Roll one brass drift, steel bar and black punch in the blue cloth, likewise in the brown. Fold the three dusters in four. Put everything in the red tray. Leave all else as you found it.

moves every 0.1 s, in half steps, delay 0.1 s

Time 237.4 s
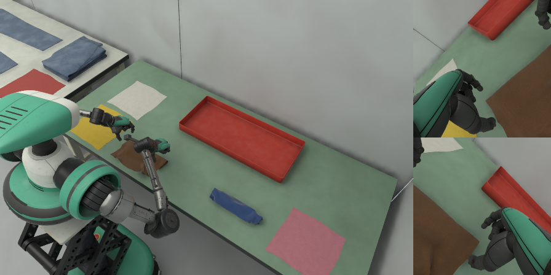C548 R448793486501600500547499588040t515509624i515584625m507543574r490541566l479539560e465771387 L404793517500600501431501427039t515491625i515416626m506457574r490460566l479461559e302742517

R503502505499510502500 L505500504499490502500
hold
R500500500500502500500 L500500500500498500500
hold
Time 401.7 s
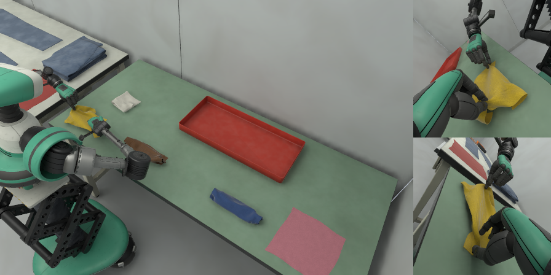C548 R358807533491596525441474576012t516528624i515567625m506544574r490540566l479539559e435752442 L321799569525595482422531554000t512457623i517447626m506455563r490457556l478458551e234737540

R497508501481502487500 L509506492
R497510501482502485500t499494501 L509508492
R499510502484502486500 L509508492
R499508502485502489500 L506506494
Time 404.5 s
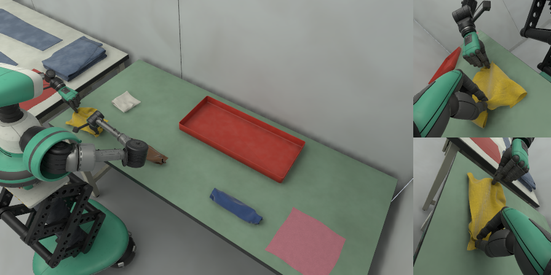C548 R358809534506600507441498580000t515540625i517553626m506544570r490540562l479540556e432749453 L324801567525595482422531554000t512457623i517447626m506455563r490457556l478458551e235739540

Rm500500497r500500497l500500498
Rm500500497l500500498
Rm500500497r500501498l500501498
Rm500500497r500501498l500501498
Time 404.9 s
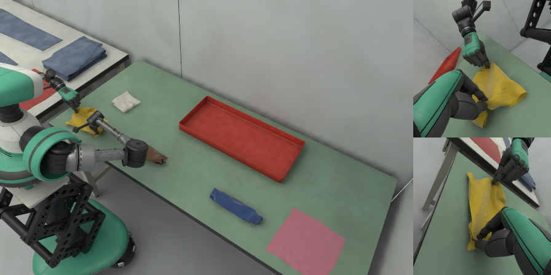C548 R358809534506600507441498580000t515540625i517553626m506544566r490540559l479540553e432749453 L324801567525595482422531554000t512457623i517447626m506455563r490457556l478458551e235739540

Rm500501498
Rr499501499l500501499
Rm500501499
Rr500502499
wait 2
R499502496500498500500 L499500496
R498500493500496500500 L500502494
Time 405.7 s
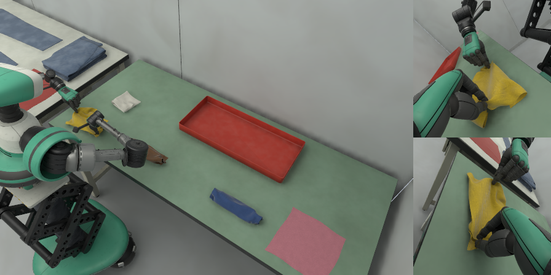C548 R358809534506600507441498580000t515540625i517553626m506545563r490543556l478542551e432749453 L324801567525595482422531554000t512457623i517447626m506455563r490457556l478458551e235739540

R497496490501492498500 L499506489
R498492489501490498500 L500506487
R496488486503490499500e507484498 L499506485
R496488486503490499500 L499506485
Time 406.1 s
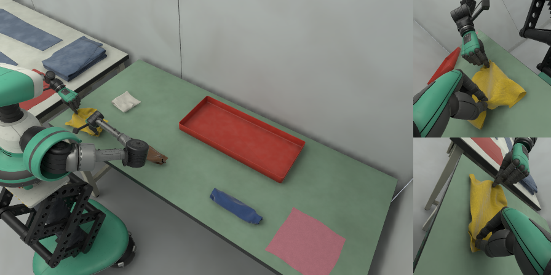C548 R358808532506600507437498578000t515540625i517553626m506545563r490543556l478542551e432749453 L324802565525595482422531554000t512457623i517447626m506455563r490457556l478458551e234739540

R496490486501490498500 L499508485
R496490488501490498500 L499508485
R496488488501490498500 L499508485
R496490488501492498500 L498508487
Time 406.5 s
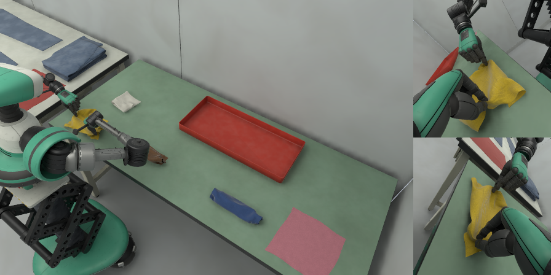C548 R357806529507599509432498573000t514540625i517553626m506545563r490543556l478542551e434746452 L324804562525595482422531554000t512457623i517447626m506455563r490457556l478458551e233738539

R498492489501492498500 L499506489
R499494491500494500500 L499504491
R499496496 L500502494
hold
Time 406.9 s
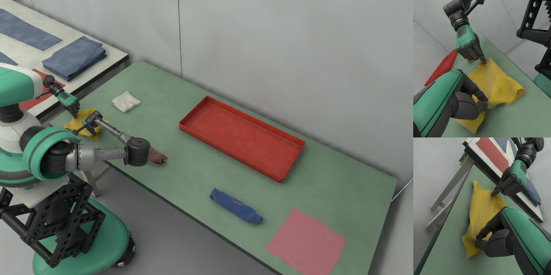C548 R356804527507599510428498569000t514540625i517553626m506545563r490543556l478542551e435744452 L323805560525595482422531554000t512457623i517447626m506455563r490457556l478458551e232738539

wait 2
Lt508468483i507536479m500500501r500500501l500500501
L500498500t505486493i503518491m500501505r500501502l501501503
Lt504508500i499492500m500501509r500501505l501502507
Lt504516501i498484500m500499507r500502505l500502504
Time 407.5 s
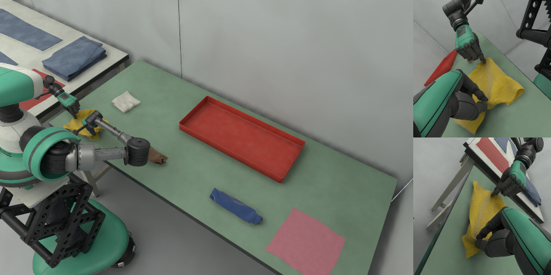C548 R356804527507599510427498569000t514540625i517553626m506545563r490543556l478542551e435744452 L323805559525595482422531554000t511458623i517447626m507456566r490458558l479459553e232737539

Lt505518501i498484499m500500506
Lt501512501i498491499r500500502l500500502
Lt500503501i500498500r500500502
Lt499499500r500500502
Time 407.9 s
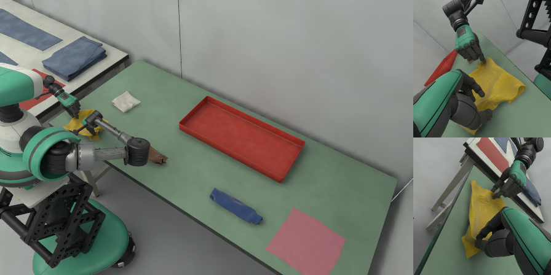C548 R356804527507599510427498569000t514540625i517553626m506545563r490543556l478542551e435744452 L323805560525595482422531554016t516475624i515432625m507456574r490459562l478461557e232737539

Li500501500r500500502l501500502
Lr500500502
hold
R500498500 L500498500r500501501
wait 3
L497490501502498501500
L495480503506498502500
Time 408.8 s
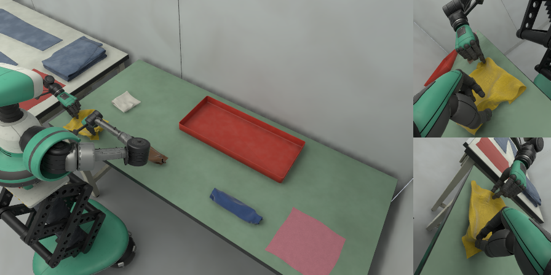C548 R356804527507599510427498569000t514540625i517553626m506545563r490543556l478542551e435744452 L323805560525595482422531554014t515473624i515432625m507456574r490460566l479461560e232737539

L494468504507496504500
L496462505508496507500
L498458506509496510500
L504460506511494510500
